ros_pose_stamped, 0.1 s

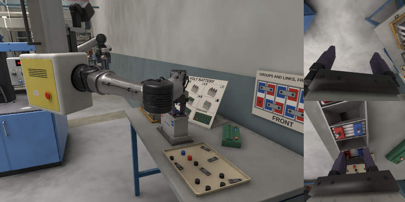R 299 -522 156, 3 3 -100, 78 -63 0, 45. L 548 232 368, 0 0 -100, 0 -100 0, 94. Base. Camera -563 -929 477, 81 52 -27, 54 -84 -3
right_pose: {position: {x: 0.2989, y: -0.5224, z: 0.1558}, orientation: {x: -0.902, y: -0.431, z: -0.020, w: 0.010}}
right_gripper: {position: 0.0448}
left_pose: {position: {x: 0.5483, y: 0.2320, z: 0.3676}, orientation: {x: 1.000, y: 0.000, z: 0.000, w: 0.000}}
left_gripper: {position: 0.0940}
base: {forward: 0.0000, left: 0.0000, turn_left: 0.000}

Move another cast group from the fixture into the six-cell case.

right_pose: {position: {x: 0.2989, y: -0.5222, z: 0.1548}, orientation: {x: -0.902, y: -0.431, z: -0.019, w: 0.009}}
right_gripper: {position: 0.0578}
left_pose: {position: {x: 0.5483, y: 0.2323, z: 0.3676}, orientation: {x: 1.000, y: 0.000, z: 0.000, w: 0.000}}
base: {forward: -0.0001, left: -0.0001, turn_left: 0.000}
